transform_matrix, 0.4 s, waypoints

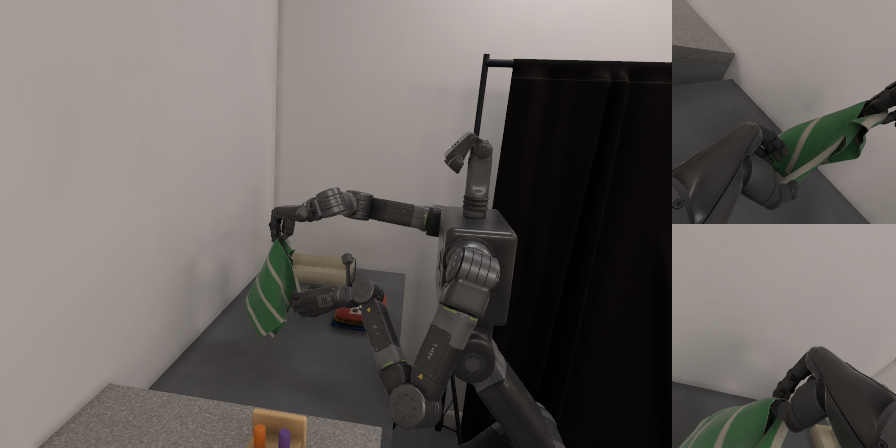R 557 -9 356, 41 -15 -90, 84 -31 43, 0, tips 15 27 123, 20 40 122, 6 41 122, -12 47 122, -28 49 110. L 454 29 212, 55 -79 -26, -77 -61 20, 36, tips 15 -21 124, 21 -72 125, 4 -72 125, -12 -73 122, -28 -75 109. Base. Camera 178 1270 760, 15 -96 -26, -98 -17 6
right matrix: 0.345 0.845 0.408 0.557 0.938 -0.313 -0.147 -0.009 0.003 0.434 -0.901 0.356; gripper: 0.000; thumb: 0.015 0.027 0.123; index: 0.020 0.040 0.122; middle: 0.006 0.041 0.122; ring: -0.012 0.047 0.122; little: -0.028 0.049 0.110
left matrix: 0.318 -0.770 0.553 0.454 -0.087 -0.605 -0.791 0.029 0.944 0.203 -0.260 0.212; gripper: 0.036; thumb: 0.015 -0.021 0.124; index: 0.021 -0.072 0.125; middle: 0.004 -0.072 0.125; ring: -0.012 -0.073 0.122; little: -0.028 -0.075 0.109
base: 0.000 0.000 0.000

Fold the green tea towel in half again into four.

right matrix: 0.345 0.845 0.408 0.557 0.938 -0.312 -0.148 -0.009 0.003 0.434 -0.901 0.357; thumb: 0.018 0.055 0.112; index: 0.018 0.028 0.115; middle: 0.005 0.037 0.120; ring: -0.012 0.046 0.122
left matrix: 0.315 -0.771 0.553 0.462 -0.085 -0.603 -0.793 0.017 0.945 0.203 -0.256 0.208; thumb: 0.015 -0.022 0.124; index: 0.021 -0.073 0.126; little: -0.027 -0.076 0.109
